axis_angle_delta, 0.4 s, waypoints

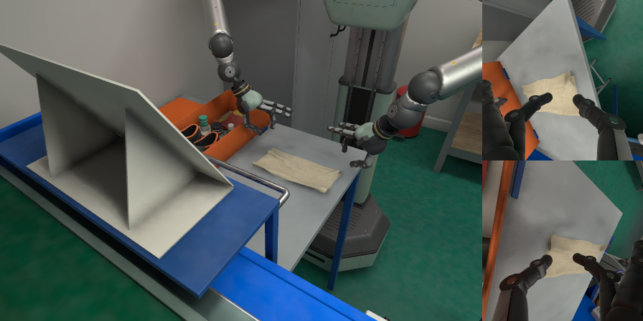R 456 -163 96, -15 50 -85, -40 76 51, 32, tips 0 -26 145, 23 102 129, 0 24 147, -23 102 129. L 455 145 97, -14 -51 -85, 40 76 -52, 32, tips 0 26 145, 23 -103 129, 0 -24 147, -23 -101 130. Base. Camera 1274 372 711, -62 -49 -61, -59 80 -5

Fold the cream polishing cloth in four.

right position: 0.4 0.8 0.0; rotation: -0.79 0.05 -0.61 2.1; gripper: 3.4; thumb: 0.0 -0.1 0.0; index: 0.0 0.0 0.0; middle: 0.0 0.1 0.0; ring: 0.0 0.0 0.0
left position: 0.2 0.4 0.4; rotation: 0.33 -0.39 -0.86 2.0; gripper: 3.2; thumb: 0.0 0.0 0.0; index: 0.0 0.0 0.0; middle: 0.0 0.0 0.0; ring: 0.0 -0.2 -0.2
base: 0.0 0.0 0.0
